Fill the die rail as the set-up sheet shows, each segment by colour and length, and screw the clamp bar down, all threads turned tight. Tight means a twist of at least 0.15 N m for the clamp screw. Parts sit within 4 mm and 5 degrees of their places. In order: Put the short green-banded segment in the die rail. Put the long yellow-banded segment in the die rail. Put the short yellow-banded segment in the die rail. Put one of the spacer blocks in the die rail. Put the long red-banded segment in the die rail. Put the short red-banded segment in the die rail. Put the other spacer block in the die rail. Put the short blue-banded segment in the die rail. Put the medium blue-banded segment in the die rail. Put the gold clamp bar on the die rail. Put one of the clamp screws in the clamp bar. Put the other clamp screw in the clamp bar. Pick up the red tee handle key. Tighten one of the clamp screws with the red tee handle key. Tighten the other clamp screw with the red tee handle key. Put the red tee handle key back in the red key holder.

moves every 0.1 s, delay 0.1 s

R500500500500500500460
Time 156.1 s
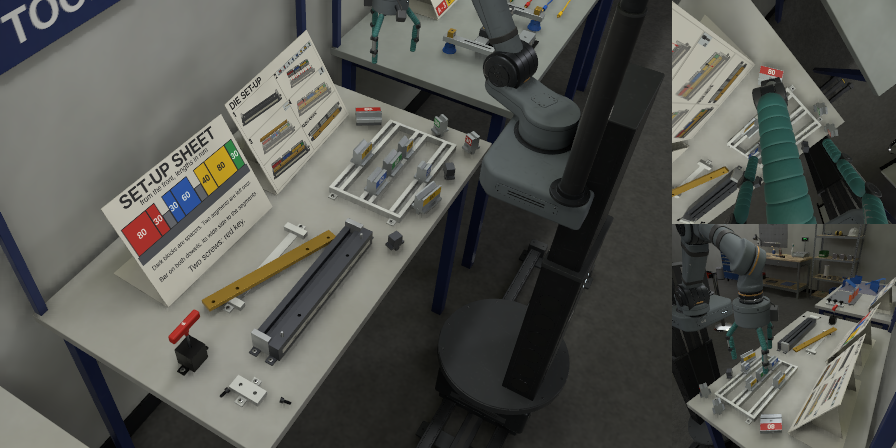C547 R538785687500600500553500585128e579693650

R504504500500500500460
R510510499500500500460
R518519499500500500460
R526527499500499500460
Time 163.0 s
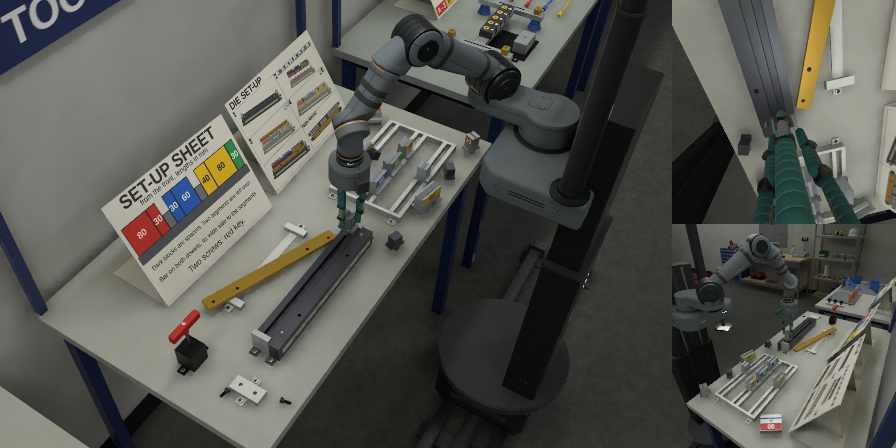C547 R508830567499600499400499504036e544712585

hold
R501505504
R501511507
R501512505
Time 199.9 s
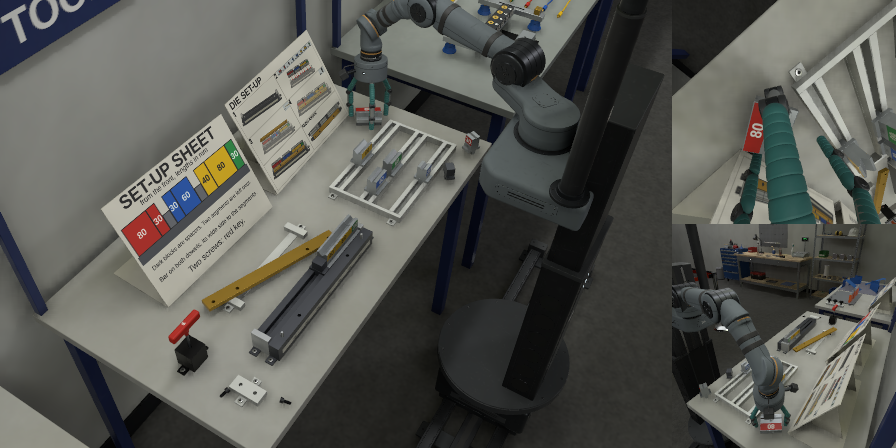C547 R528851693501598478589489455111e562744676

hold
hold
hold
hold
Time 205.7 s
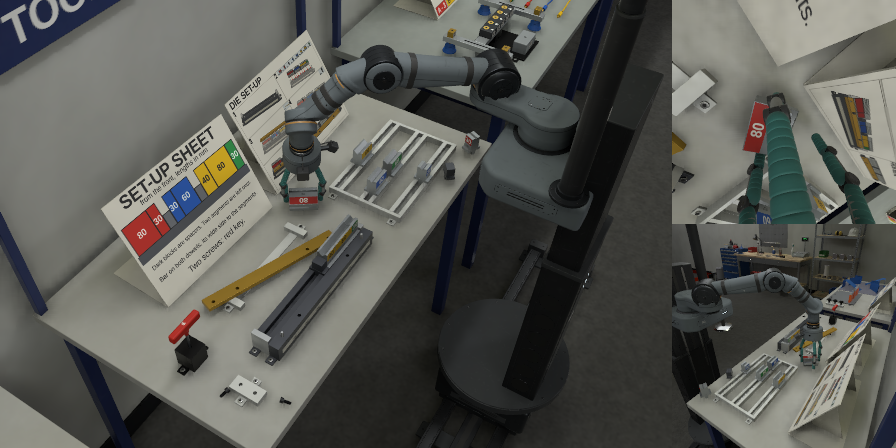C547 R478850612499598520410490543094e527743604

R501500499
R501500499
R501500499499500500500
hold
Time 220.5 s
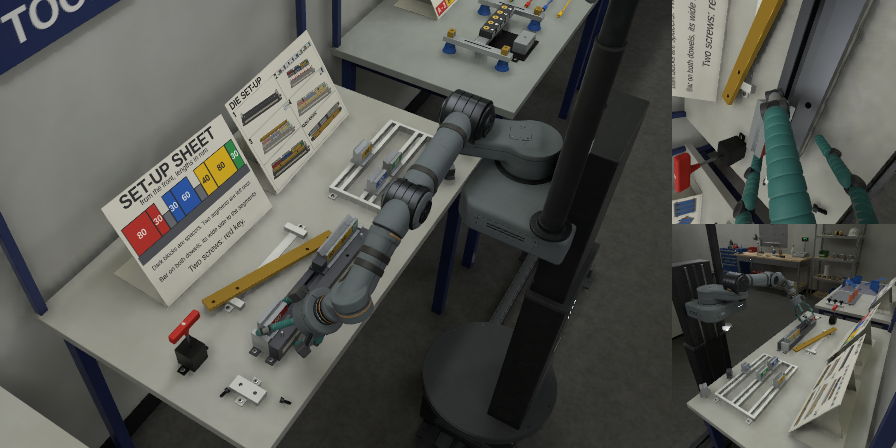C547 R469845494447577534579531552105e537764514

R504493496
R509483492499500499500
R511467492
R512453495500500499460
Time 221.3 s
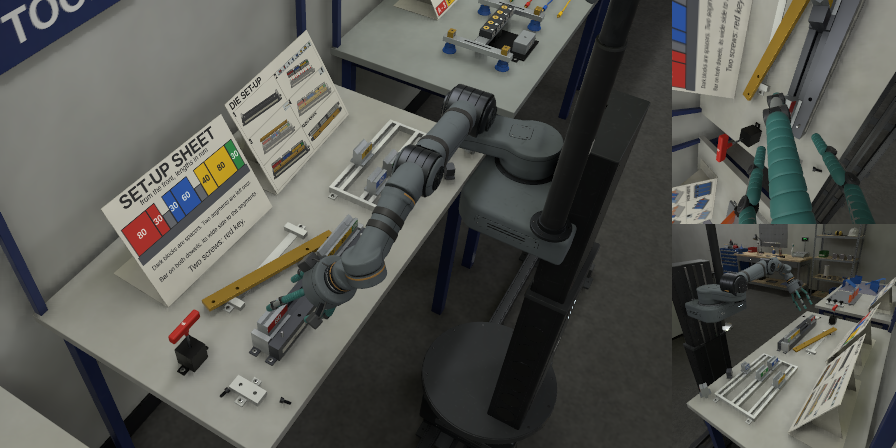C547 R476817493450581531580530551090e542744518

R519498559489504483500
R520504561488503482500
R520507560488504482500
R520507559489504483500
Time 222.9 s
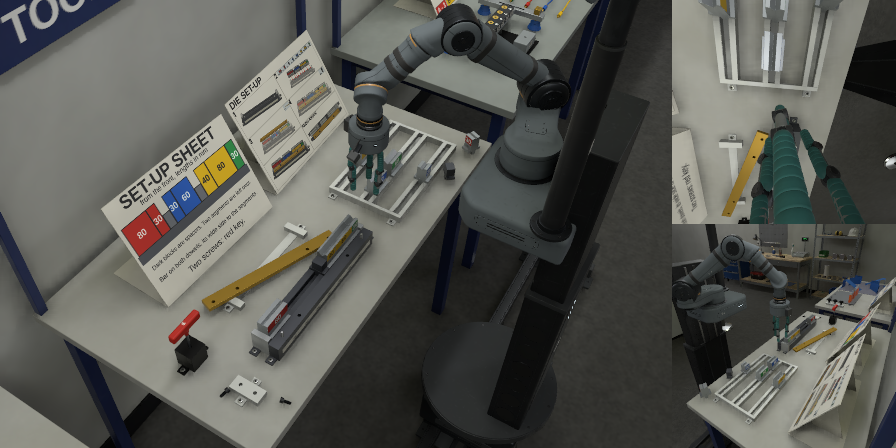C547 R522822594500600499596500527054e567712596

R535503553501504499500
R537503552500504500500
R539503549500504500500
R543502547501504499500
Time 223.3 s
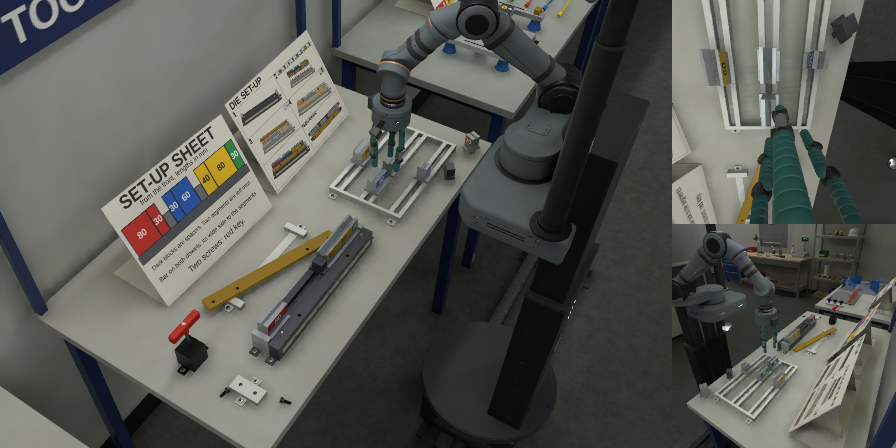C547 R539824617500600499598501521054e579709607

R545501544501504499500e524489523
R547502541500504499500e524488524
R549502538500504499500e524490523
R552501536501504499500e525489522
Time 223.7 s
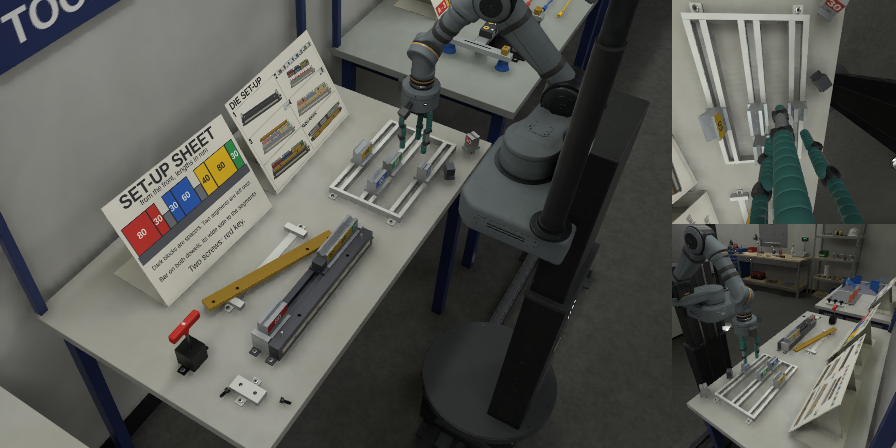C547 R559824636500600499599500515054e591705618

R554500533501504499500e527490522
R554501532501504499500e527492520
R555501532501504499500e528494521
R553501531500504499500e528495521
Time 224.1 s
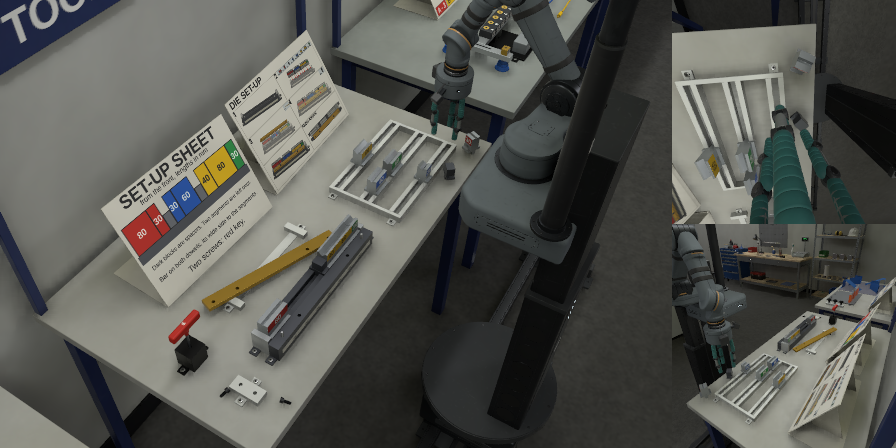C547 R583825650500600499600500509054e603701628

R548505528500504499500e525502521
R540510524501503499500e519504520
R524514515e507507518
R509515506
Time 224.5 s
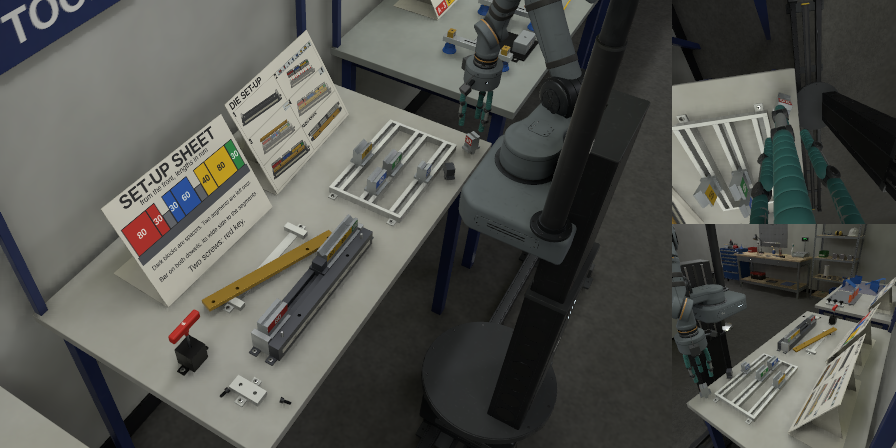C547 R603828661499600499600501504054e615701637

R501510501
hold
hold
hold
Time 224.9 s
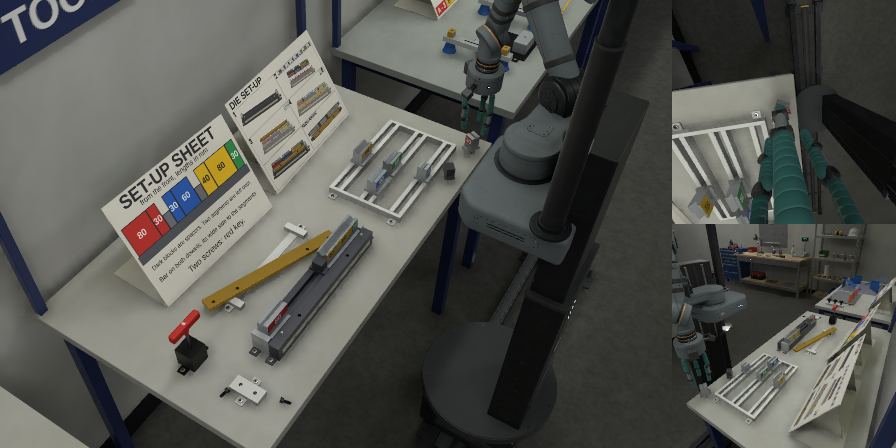C547 R604831661500600500600500504054e615703641

R500509500500501500500
R500518499
R501521499
R501520500
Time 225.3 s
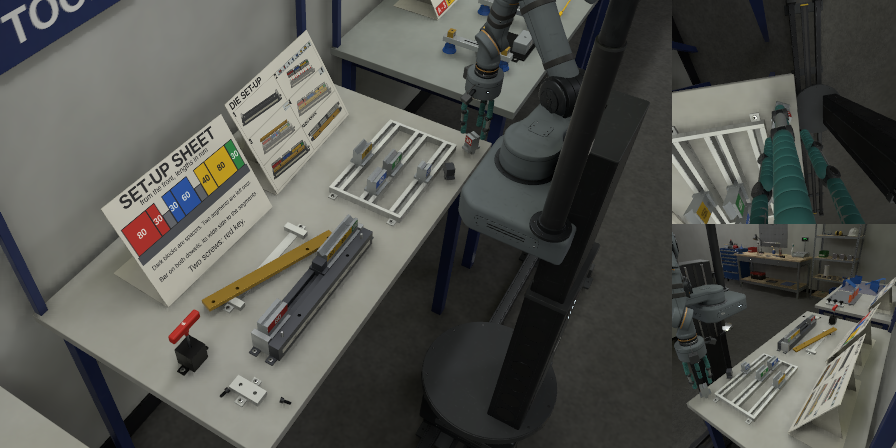C547 R604836661500600500600500504054e613706643

R500518500
R500515500
R500508500
R500502500
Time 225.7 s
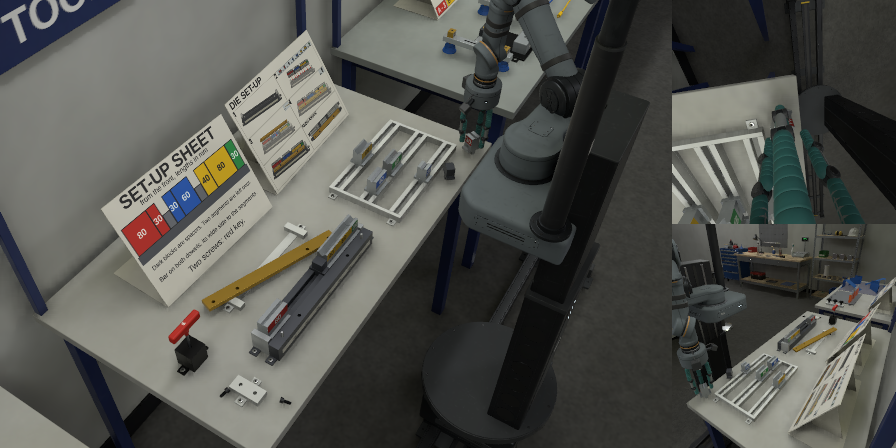C547 R604844661500600499600500504054e611712648

R500500500
R500500500500500500471
hold
hold
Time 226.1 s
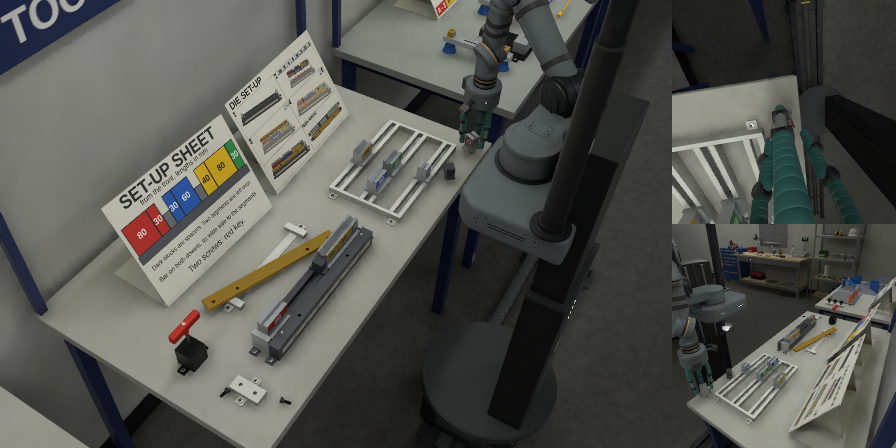C547 R604844661500600500600500503051e611713648

hold
hold
hold
hold
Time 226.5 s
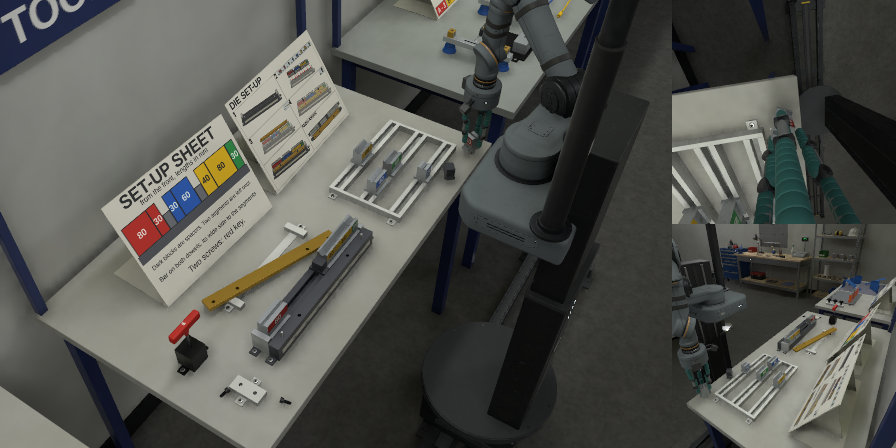C547 R604844661500600500600500504036e611713648

hold
hold
hold
R500489500
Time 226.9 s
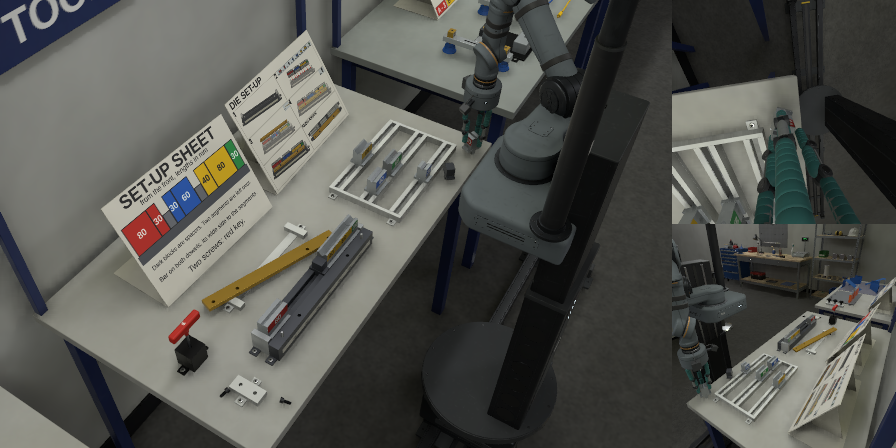C547 R604844661500600500600500504036e611713648

R500477500
R500462500
R498450498
R488449494500496500500
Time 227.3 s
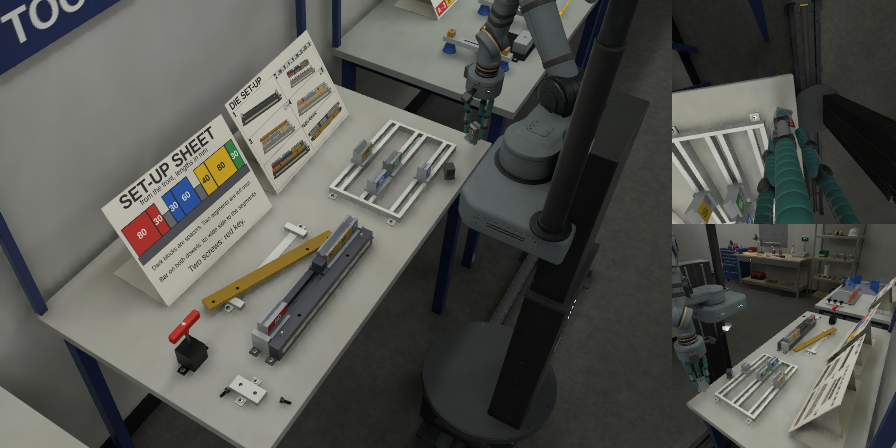C547 R604832661500600500600500503035e614705643

R477456487500492499500
R461474480500488499500
R449491474500485500500
R445499471500483500500
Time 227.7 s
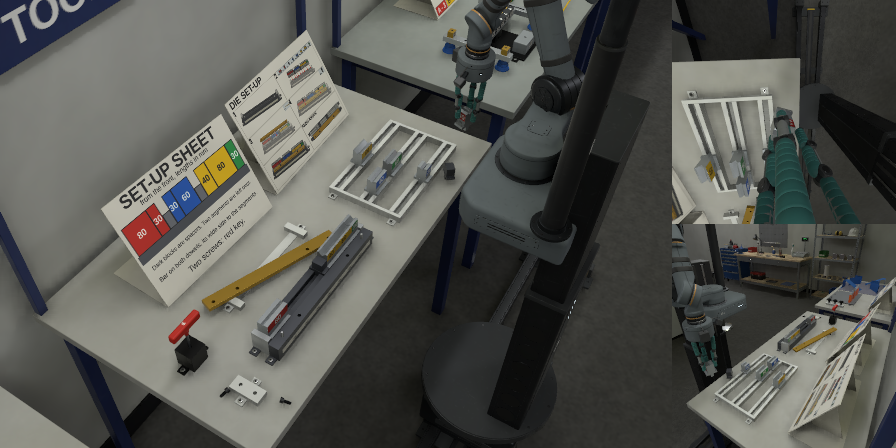C547 R592816654501600500598499517036e612693629

R445499471499482500500
R446499469499482501500e466504488
R446499468500483501500e468506485
R448499466500482501500e467505484
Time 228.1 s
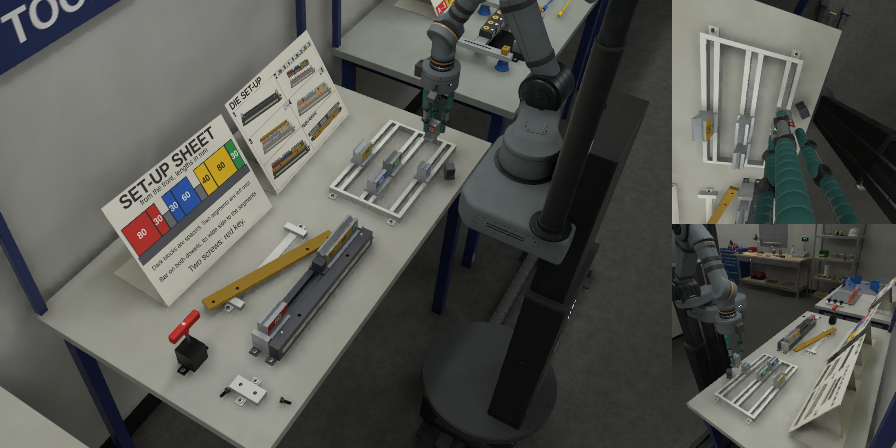C547 R567817642501600500590499543036e596694624

R449499464500482501500
R451499461500482501500
R455499458499481501500
R458499454499481501500
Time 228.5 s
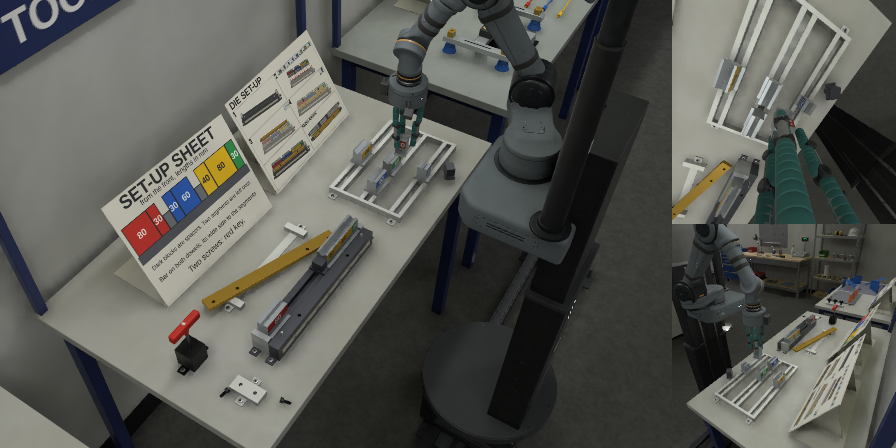C547 R545817625501600501575499566036e581696616

R461499452500482501500
R463499451500482501500
R466499449500482500500
R469499447500482500500
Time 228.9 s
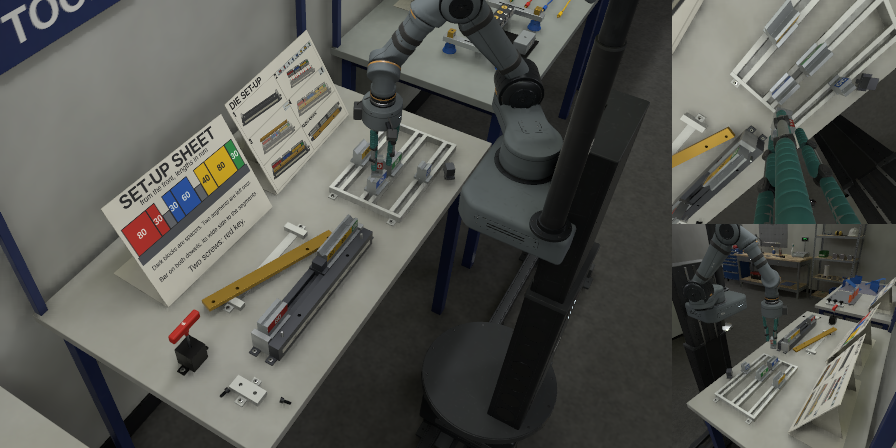C547 R528817604501600501553499585036e567698605

R469499446499481501500
R470499447499482501500
R470499447499482501500e478513471
R470500447500482501500
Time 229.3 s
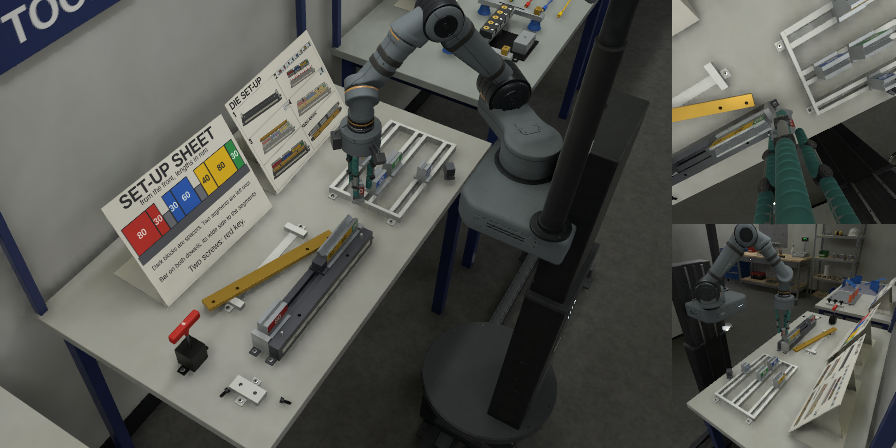C547 R514817580501600501528499596036e555701592

R470499447500482501500
R470499447499482501500
R469499447499482501500
R469499447500482501500
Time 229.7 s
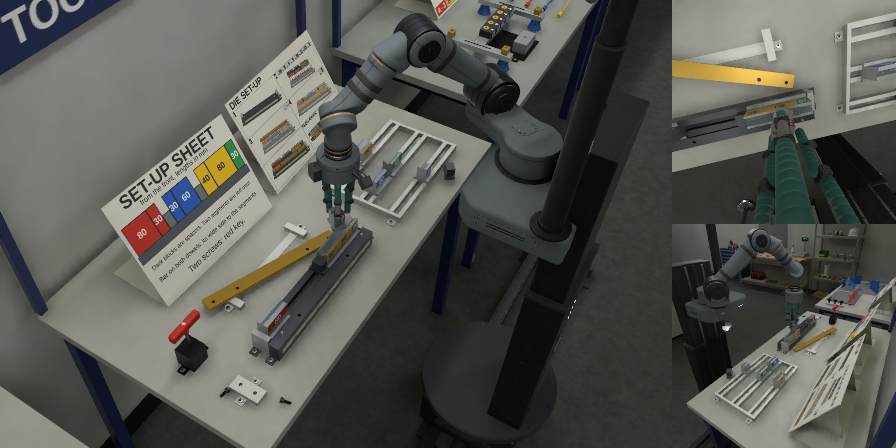C547 R501817557501600501499499600036e544707577

R470499447500482501500
R470499446500482501500
R470500447499482501500
R470505450499484502500
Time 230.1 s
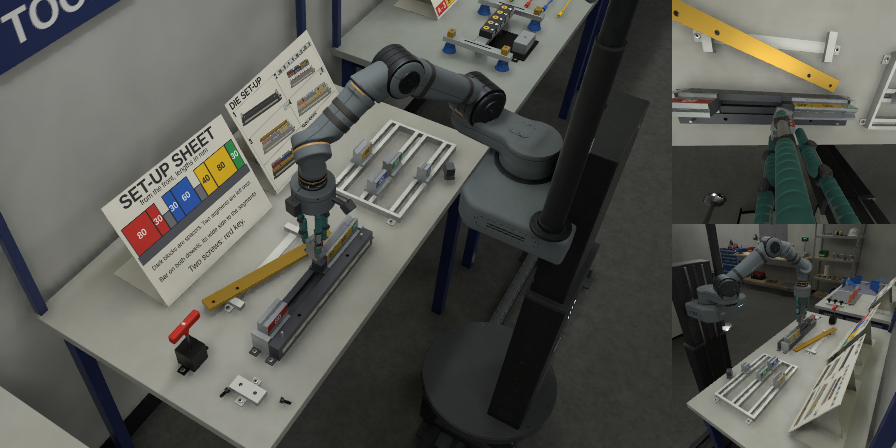C547 R487817533502600502472499596036e532714561

R472511454499486502500
R478518462500490501500
R483523472500495501500
R489521482
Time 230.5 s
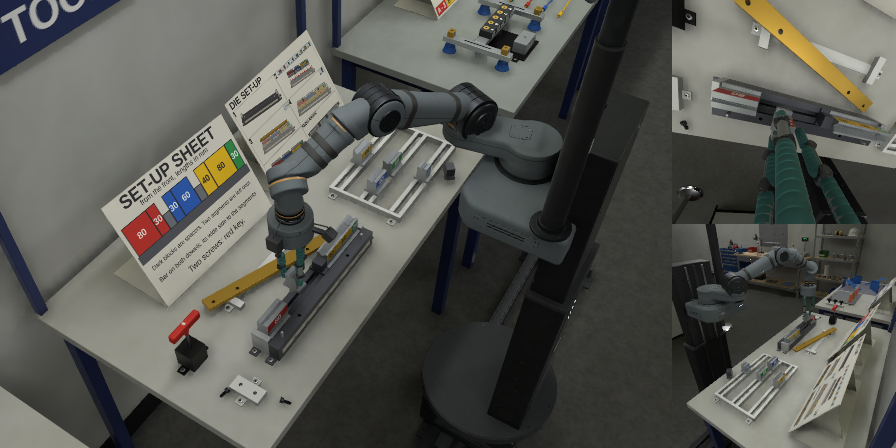C547 R476824514502600502455499589036e522726544

R493515491499500502500
R497507497
hold
hold
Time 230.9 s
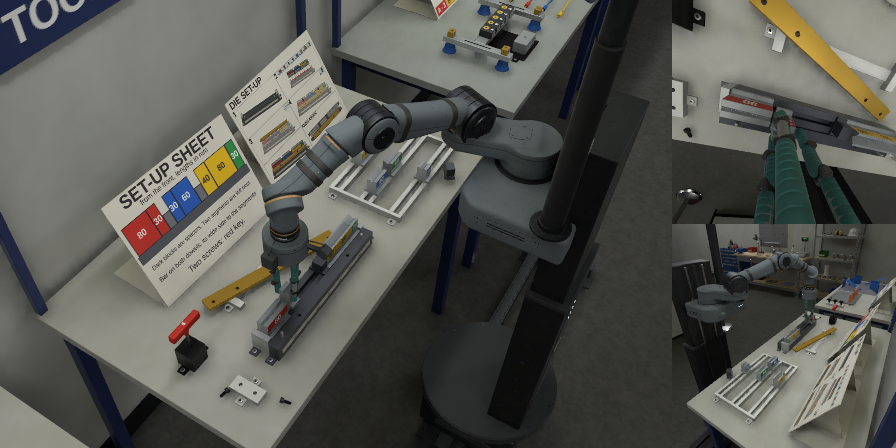C547 R473830510500600501454499589035e519733539

hold
R498505502
R496511503500500499500
R497512502
